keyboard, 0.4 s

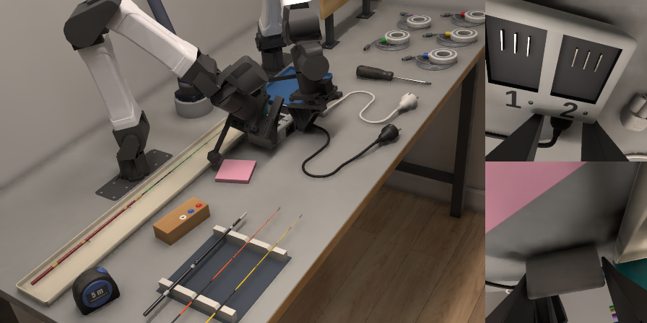R -43 731 1204, 47 69 55, -75 -2 66, 75. L 65 736 1252, 15 98 -12, 63 0 78, 40. Camera 1555, -7 55 83, 99 12 0

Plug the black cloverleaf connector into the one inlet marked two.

R> a10 r15 s5 e1 j2 L> d1 r19 w1 k1
